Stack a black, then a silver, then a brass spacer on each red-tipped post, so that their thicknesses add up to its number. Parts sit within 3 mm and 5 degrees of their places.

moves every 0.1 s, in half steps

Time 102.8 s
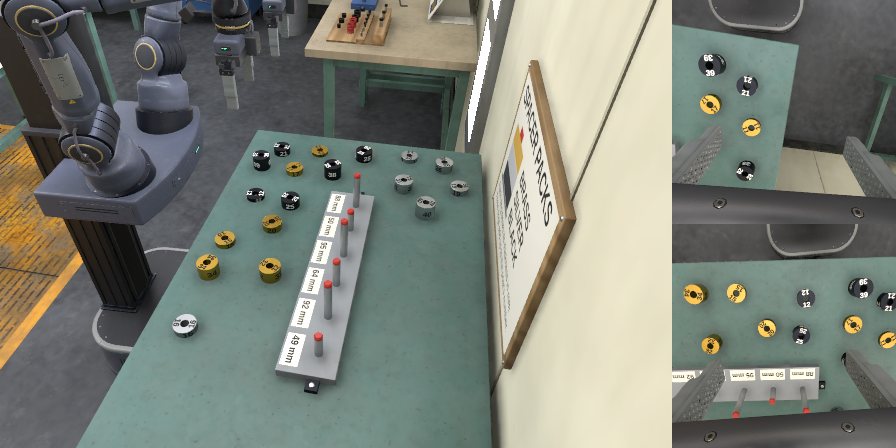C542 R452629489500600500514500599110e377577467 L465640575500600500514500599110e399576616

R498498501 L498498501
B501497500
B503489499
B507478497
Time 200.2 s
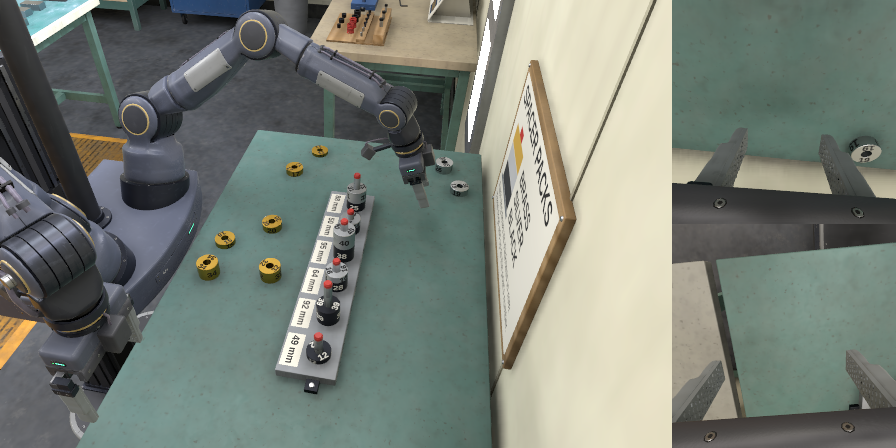C542 R424658347500600500519500598110e363576390 L553687480537593497512498599064e462607510

L577524580496492481500
L577524580497490483500
L576520583497492483500
L574518579498492485500
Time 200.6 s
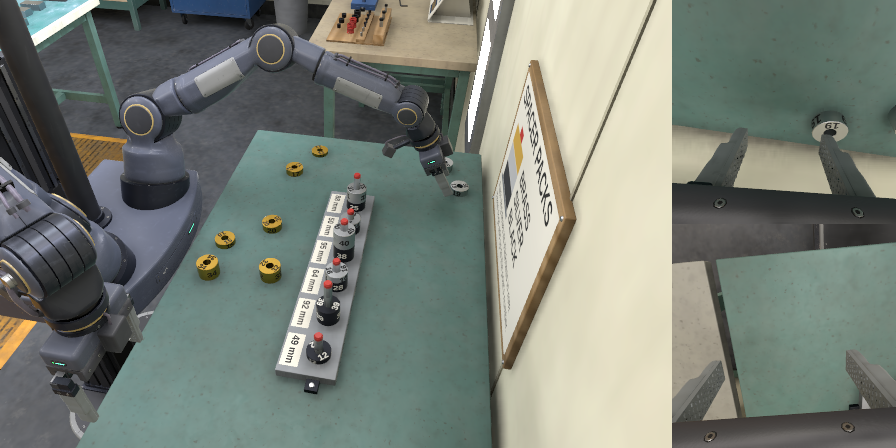C542 R424658347500600500519500598110e363576390 L569692497548588498506499600064e468616516

L572516578498492485500
L559514565497494488500
L545510548499496491500
L524504525
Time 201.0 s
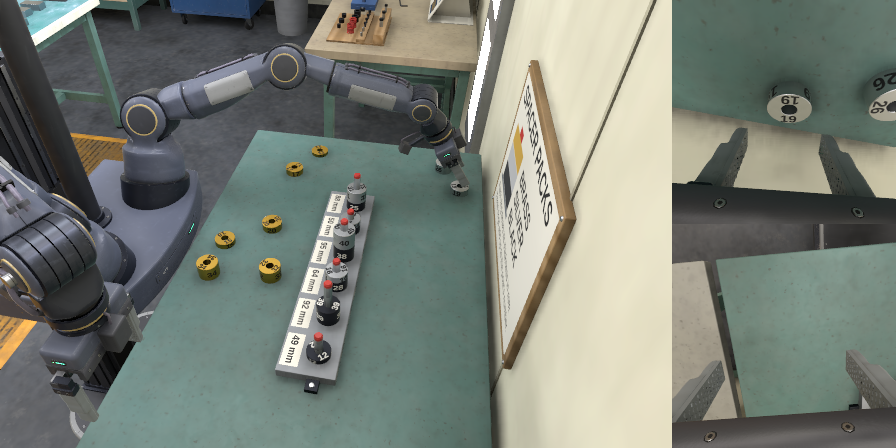C542 R424658347500600500519500598110e363576390 L581695509554584499502500600064e473628520

L508500509501500497500
hold
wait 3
L497498499
hold
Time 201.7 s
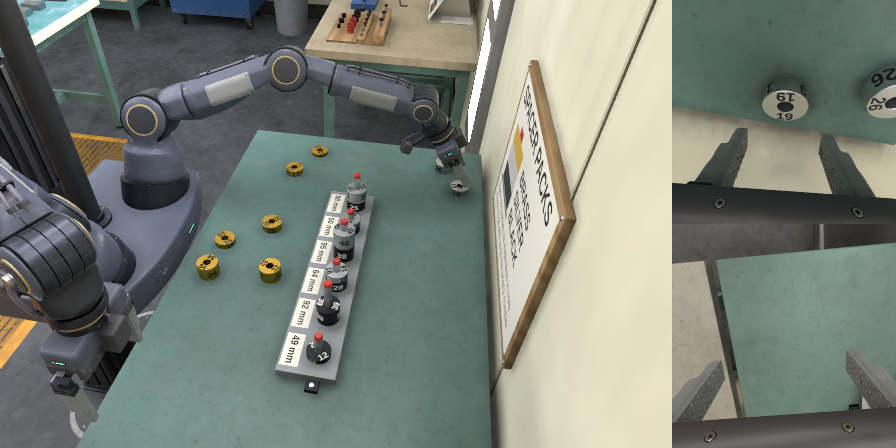C542 R424658347500600500519500598110e363576390 L582695509554584499502500600064e473630520

L497498499
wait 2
L496528500
L496554500500500500492
L496562500
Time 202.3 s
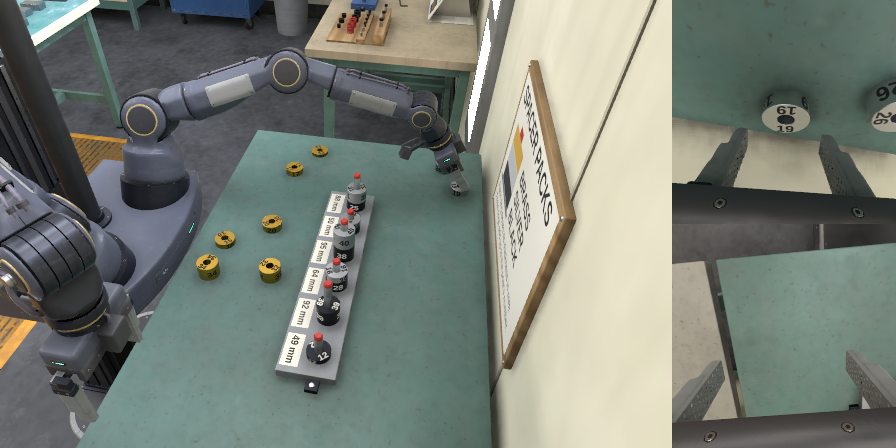C542 R424658347500600500519500598110e363576390 L581701509554584499502500600064e474632520

L498540501
L498520501
hold
hold
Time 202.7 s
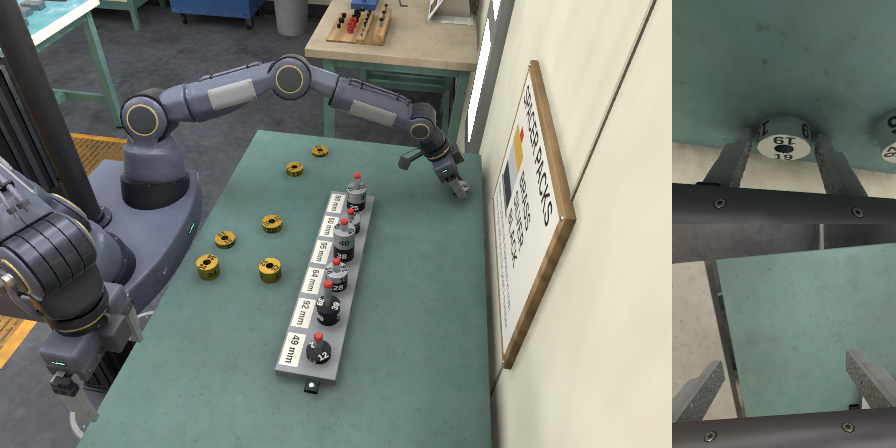C542 R424658347500600500519500598110e363576390 L581707509554584499502499600056e475634520

L497498499498500501469
hold
hold
hold
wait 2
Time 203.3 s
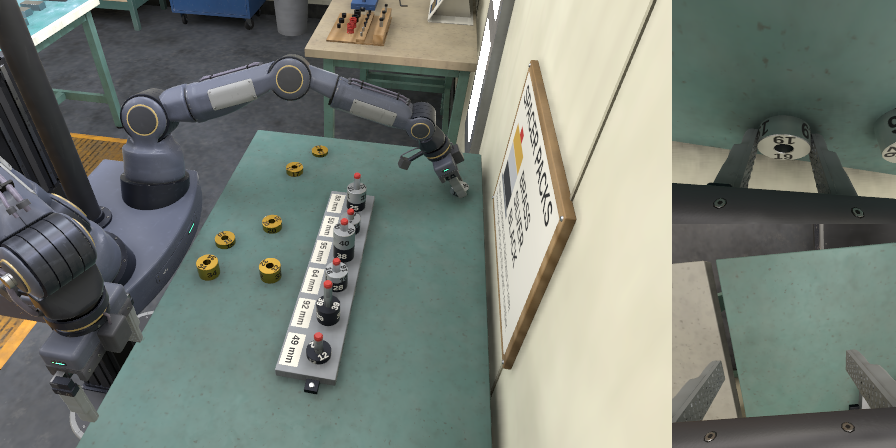C542 R424658347500600500519500598110e363576390 L581706509554584499502500600045e475635520

L496480498
L491458493
L481432479501502497500
L467420464
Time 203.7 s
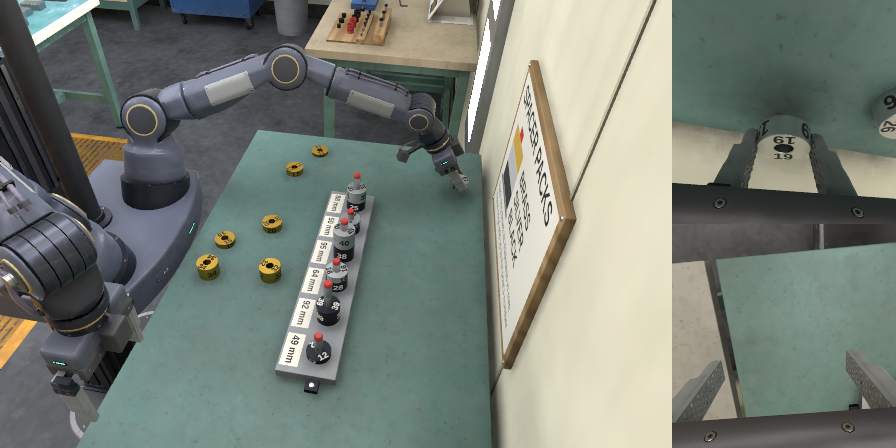C542 R424658347500600500519500598110e363576390 L579698506555584498503500600045e473628520

L451424445500504500500
L441438431498506501500
L437456424500506500500
L433464418500506500500e463438477
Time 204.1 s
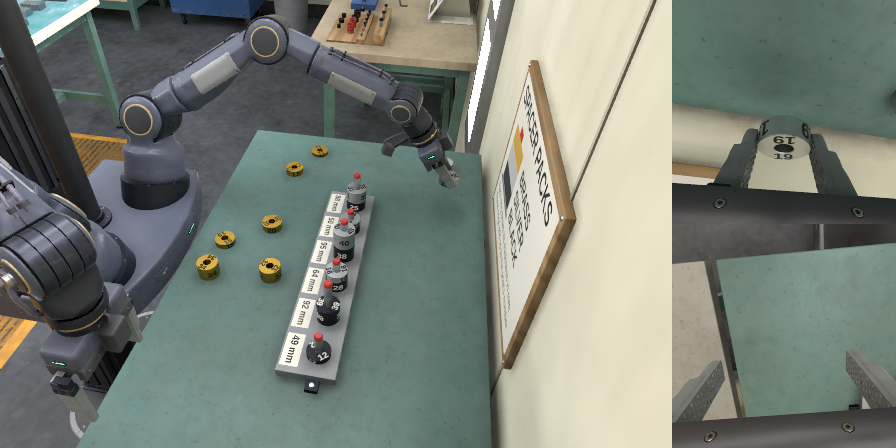C542 R424658347500600500519500598110e363576390 L567686492555584496507500600045e465612516

L430472416500508500500
L431478418500508500500
L430480416500508500500
L430480416500508500500
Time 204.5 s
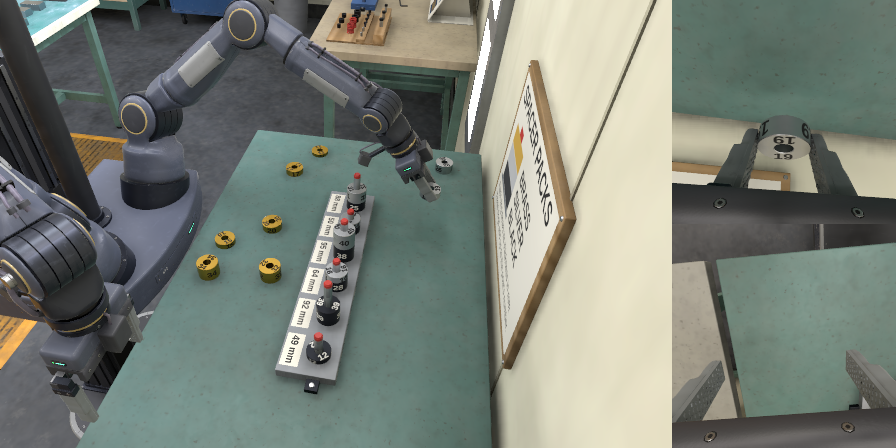C542 R424658347500600500519500598110e363576389 L553682474555584493512500599045e457601510

L431480418500508500500
L430482416501510502500
L430480416498510501500
L431480418498508501500
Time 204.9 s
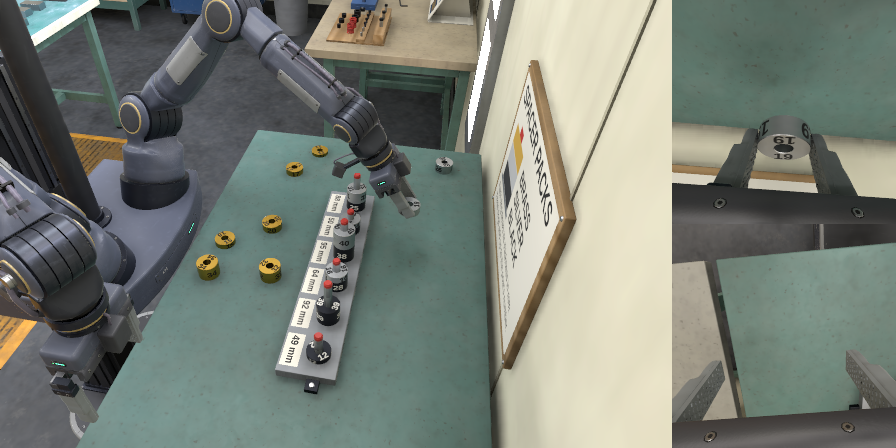C542 R424658347500600500519500598110e363576389 L539678456554584489519500598045e450594502

L431480418500508500500
L430480416500510500500
L428482417500510500500
L427480415500508500500
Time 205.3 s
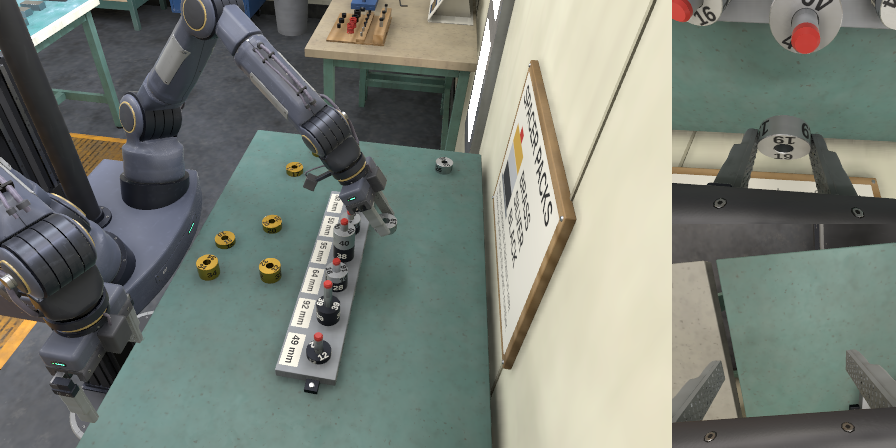C542 R424658347500600500519500598110e363576389 L524675439553584486525500597045e442589495

L430480416500508500500
L430482416500508500500
L431484418500508500500
L430484416500508500500
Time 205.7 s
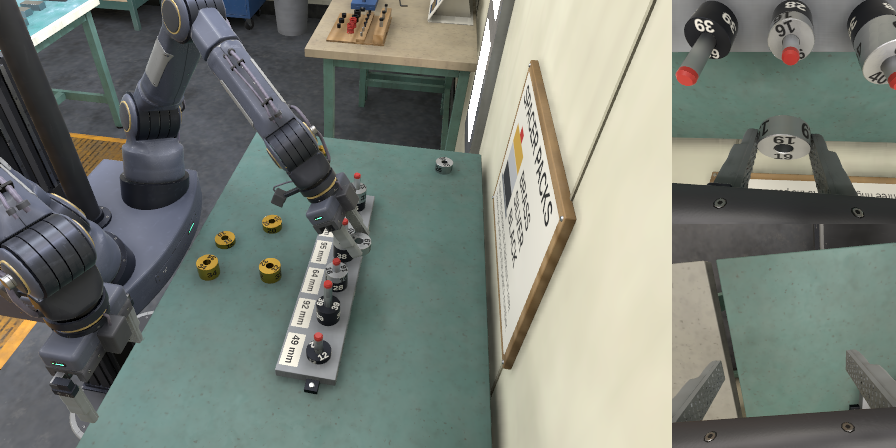C542 R424658347500600500519500598110e363576389 L510672421552584484530499595045e436588486

L431488418498508501500
L435494425498506501500
L448504443
L464514463499502498500
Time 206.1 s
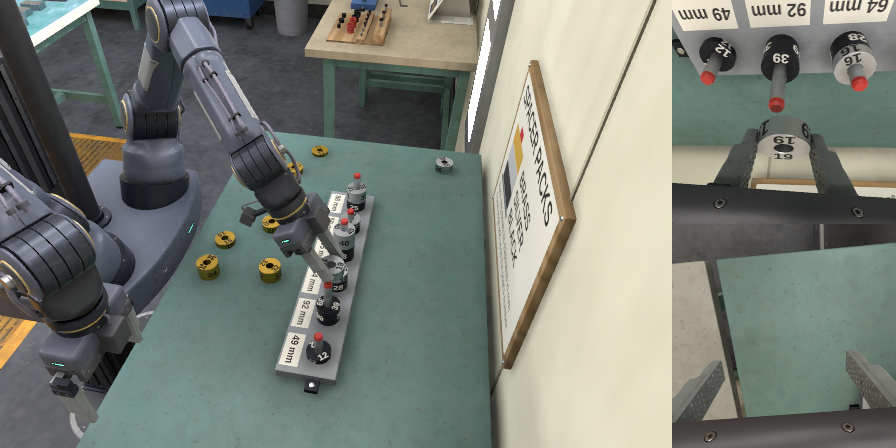C542 R424658346500600500519500598110e363576389 L499671407551584482534500594045e430588478

L484512484
hold
hold
hold
hold
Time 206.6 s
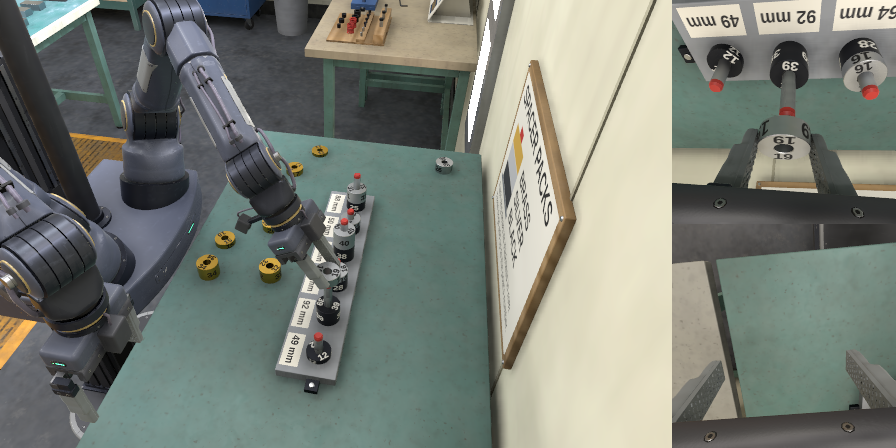C542 R424658347500600500519500598110e363576389 L497673405551584481534500594045e429589476

hold
L499496505
hold
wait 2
L498506501
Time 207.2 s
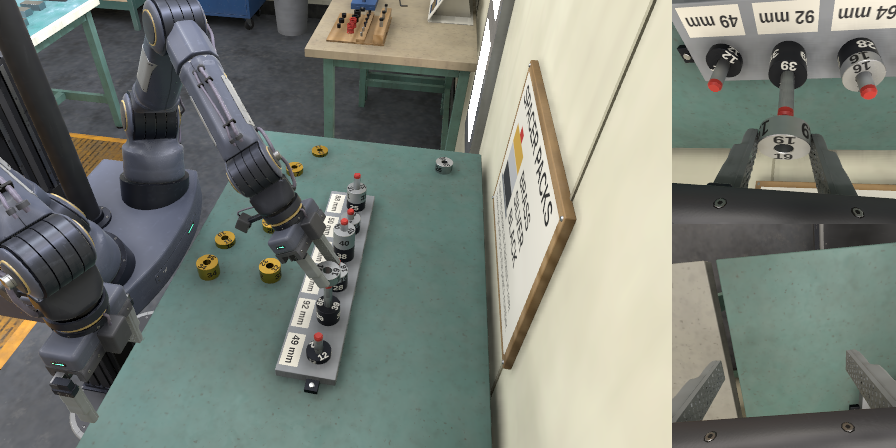C542 R424658347500600500519500598110e363576389 L497673405551584481534500594045e429589476

L498516501501500502500
L499520503
L499522503
L498532504e508512490
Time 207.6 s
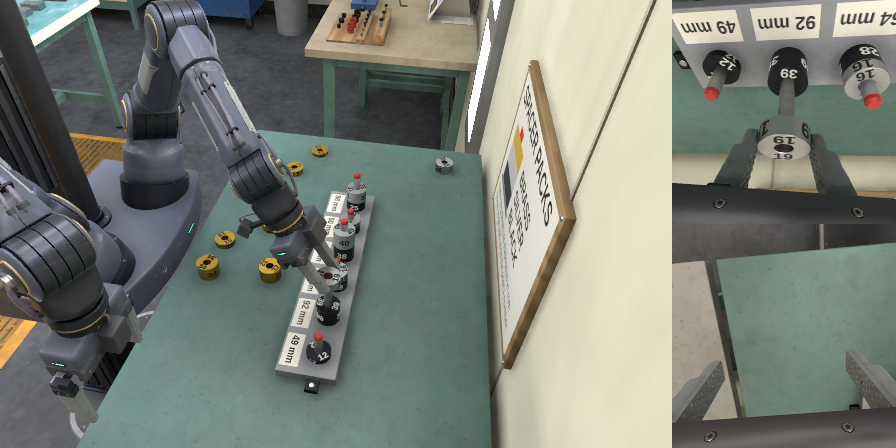C542 R424658347500600500519500598110e363576389 L497677405550584482534500594045e430590475

L497544502e510516485
L499556503
L499556503
L498542501
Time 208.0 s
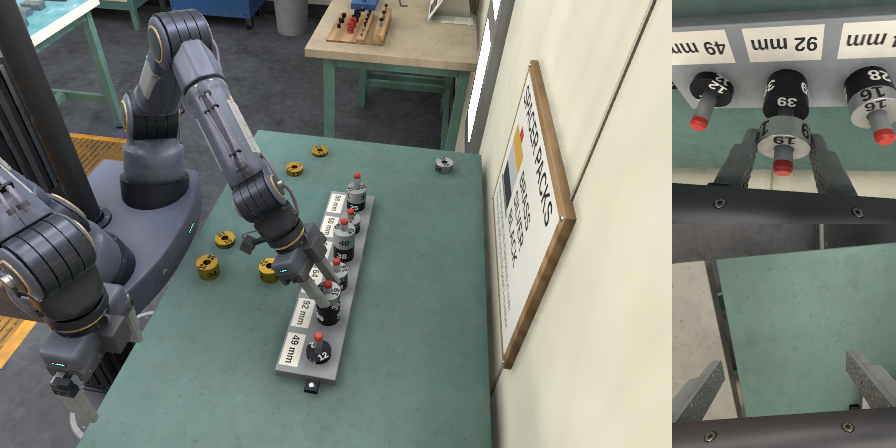C542 R424658347500600500519500598110e363576389 L497688405551584482534500594045e432594471

L498526501500500500519
hold
hold
L499498503
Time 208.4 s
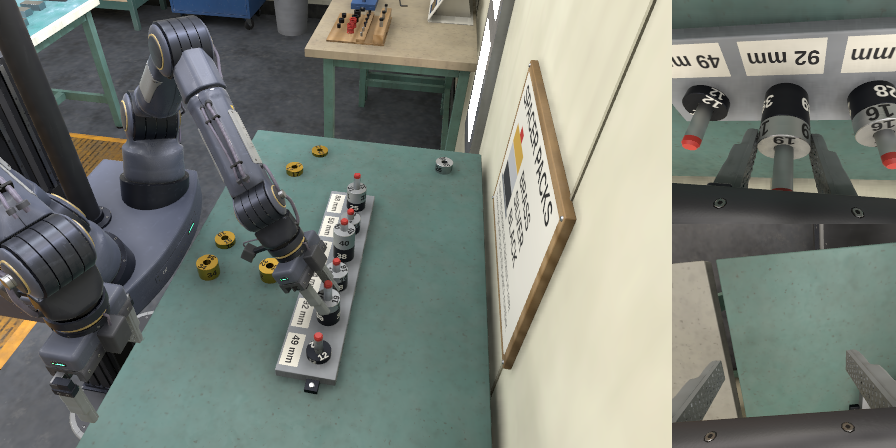C542 R424658347500600500519500598110e363576389 L497692405550584482534500594051e432596469

hold
L498500504
hold
hold
hold
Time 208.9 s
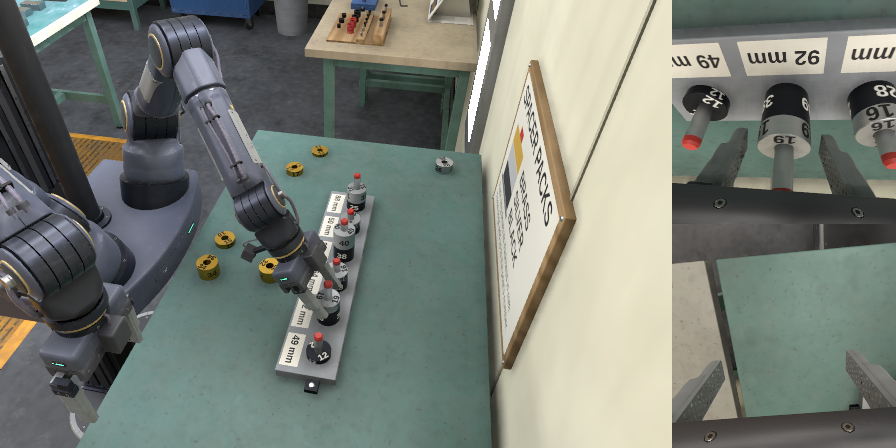C542 R424658347500600500519500598110e363576389 L497692405551584482534500594064e432596469

L499478503
L499454503
L502426508
L506408515
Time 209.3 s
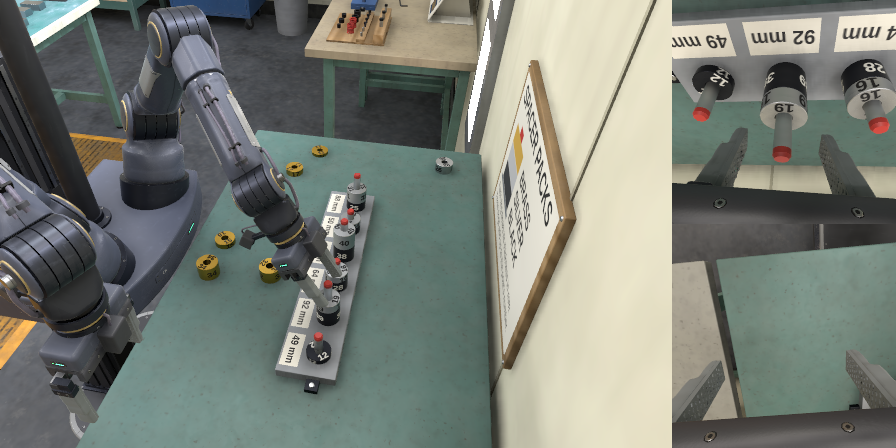C542 R424658347500600500519500598110e363576389 L498681406551584482534500594064e432593473

L516400530
L525410546500498500500
L540434567500496500500
L550464584499494503500
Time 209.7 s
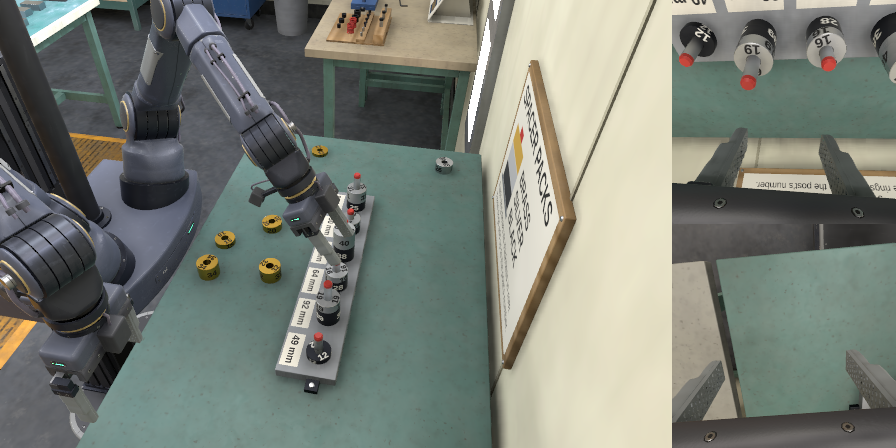C542 R424658347500600500519500598110e363576389 L504665417551584483533500595064e432586484

L556494595499492503500
L555514593501492502500
L554528596501492502500
L552534592501492502500
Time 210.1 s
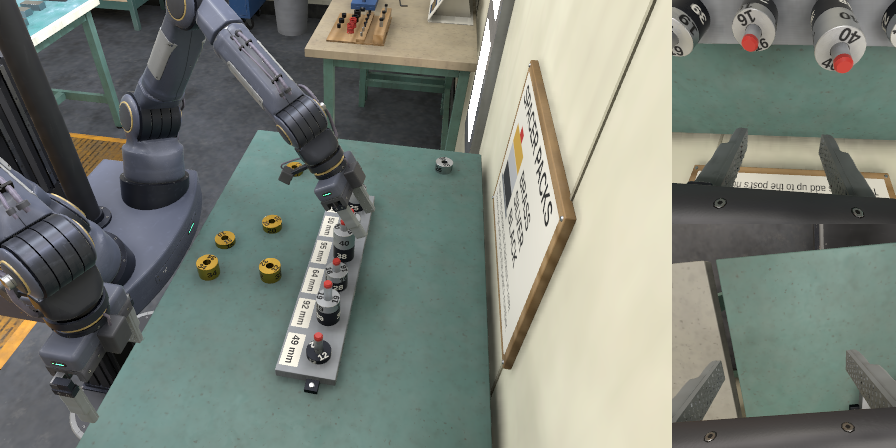C542 R424658347500600500519500598110e363576389 L516668436550585486527500596064e436585494

L554538596501492502500
L553538594501492502500
L555536593498492501500
L555534593498492501500
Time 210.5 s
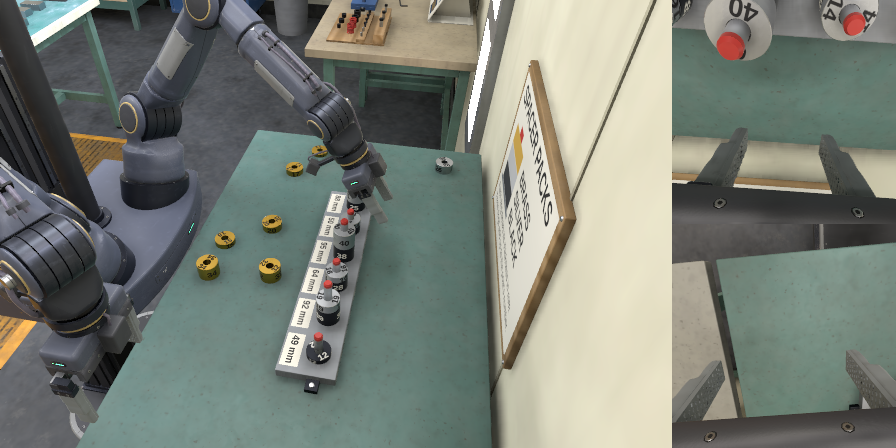C542 R424658347500600500519500598110e363576389 L528676455550586488522501598064e442588502

L554532591501492502500
L554532596501490502500
L554530596501490502500
L554526596501492502500
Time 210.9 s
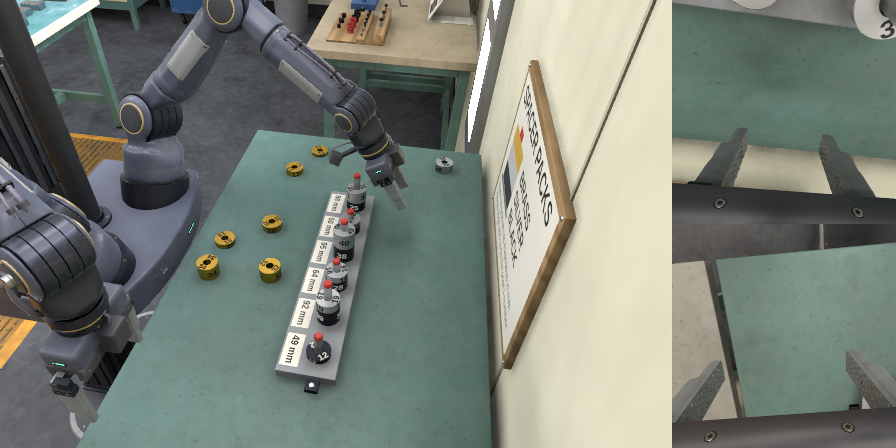C542 R424658347500600500519500598110e363576389 L539683474549587492515500599064e449592509

L557524597501492502500
L556524595499492503500
L556522595499492503500
L554520596501492502500
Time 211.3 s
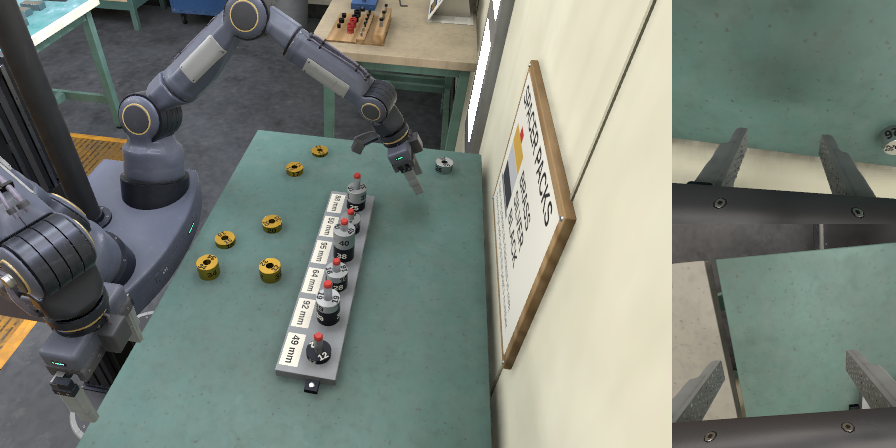C542 R424658347500600500519500598110e363576389 L551688494547588495510501600064e456599518

L554518596501492502500
L555516598500490500500
L557514597500492500500
L557516597501492502500
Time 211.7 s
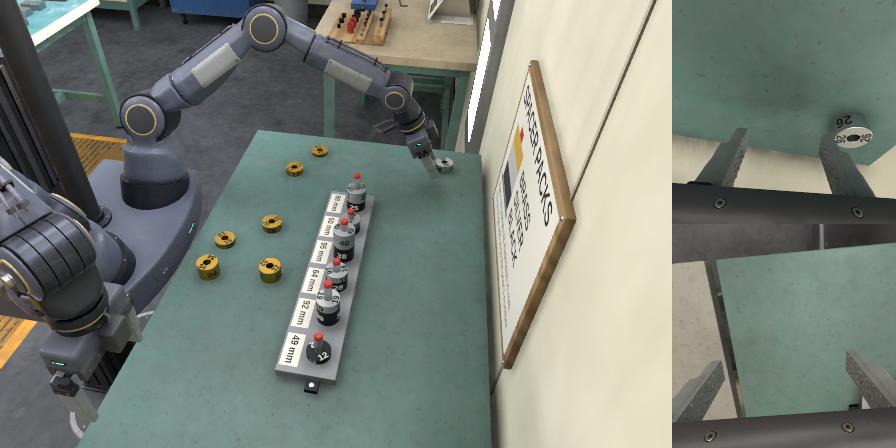C542 R424658347500600500519500598110e363576390 L563692514546589498504500600064e463609526

L556516595501494502500
L555514593500494500500
L545510576500494500500
L532508558
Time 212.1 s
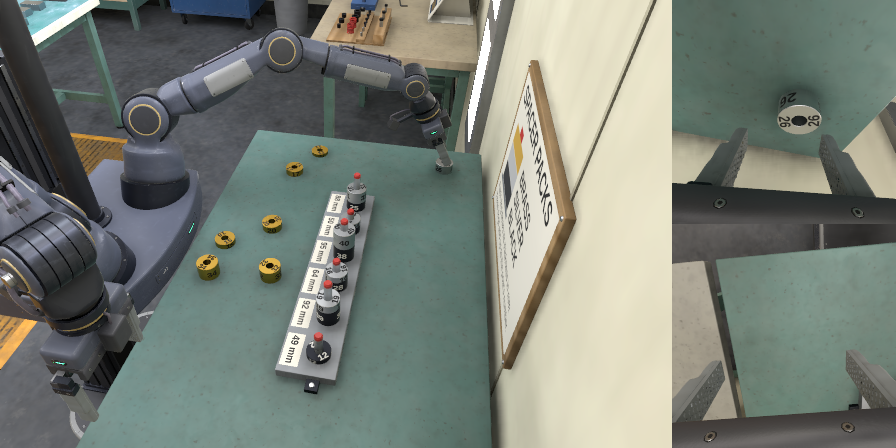C542 R424658347500600500519500598110e363576390 L574695531545589500500500600064e470624531

L518504531
hold
hold
hold
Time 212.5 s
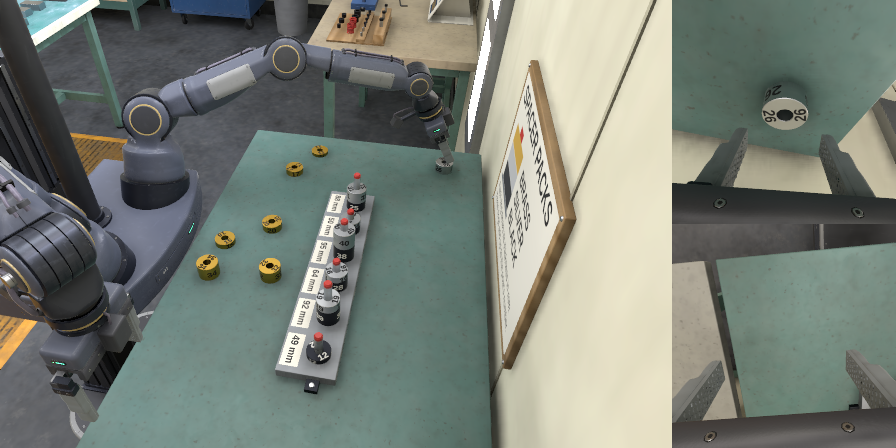C542 R424658347500600500519500598110e363576390 L575695533545589500500500600064e471629532

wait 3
L497498499
hold
hold
L497500499
hold
L497514499
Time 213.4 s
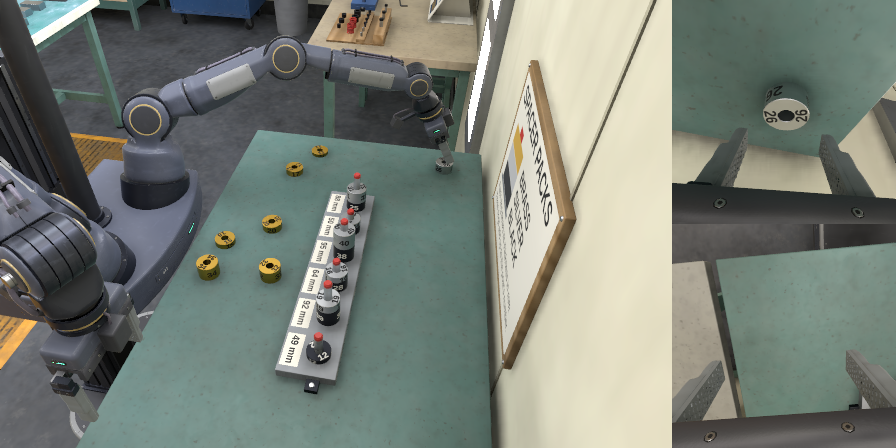C542 R424658347500600500519500598110e363576390 L575696533545589500500500600064e471628531

L498540501
L497558502500498500492
L498550501
L497530499
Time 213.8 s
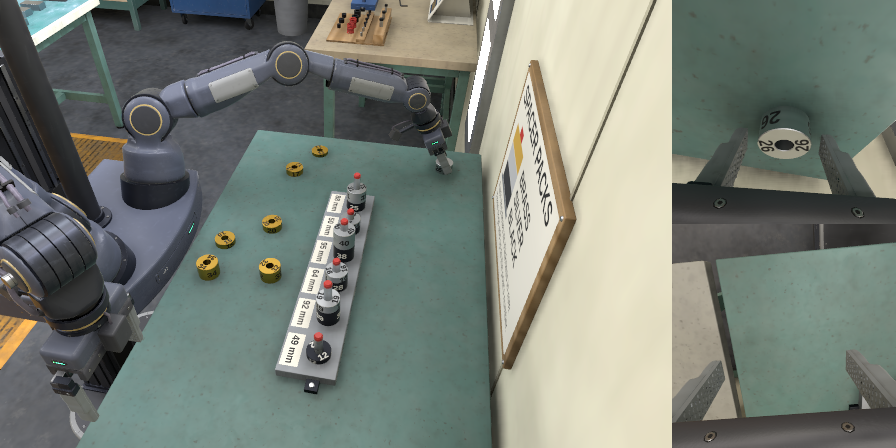C542 R424658347500600500519500598110e363576390 L575704533545589501499500600064e473632532

hold
hold
L498498501
L498498501500500500469
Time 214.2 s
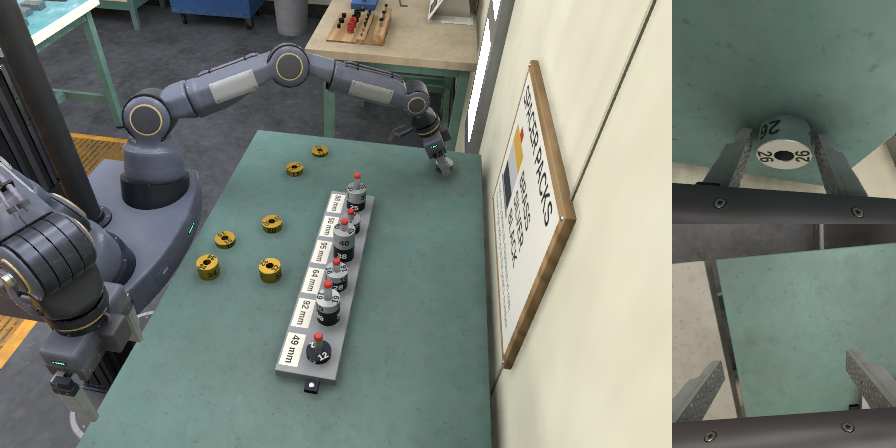C542 R424658347500600500519500598110e363576390 L575707533546589501499500600056e473633532

hold
hold
hold
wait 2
L496478498
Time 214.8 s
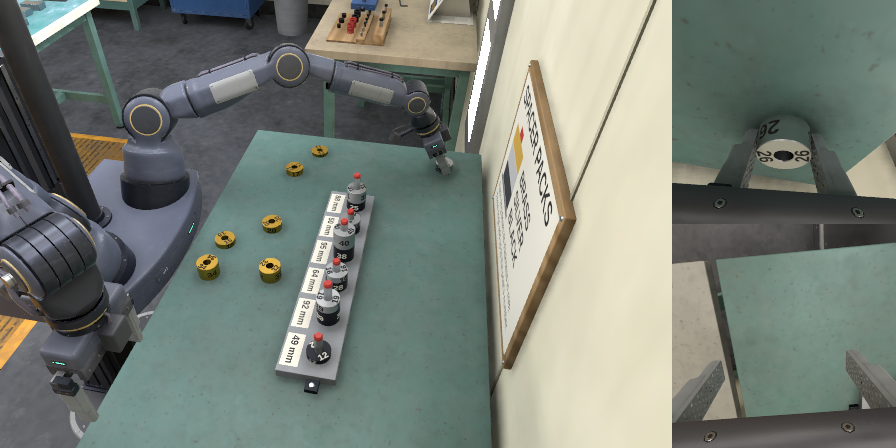C542 R424658347500600500519500598110e363576390 L575707533545589501499500600045e473633532

L494456490
L484428472499502498500e484448500
L471418450500504500500
L458422429500504500500
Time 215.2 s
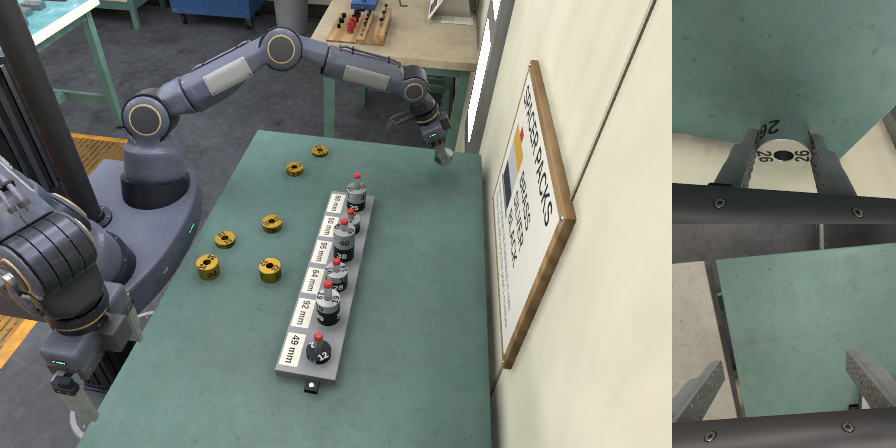C542 R424658347500600500519500598110e363576390 L571693526546589500500500600045e469623531

L450442416500506500500
L445458407500506500500
L444468405500506500500
L444476401500508500500
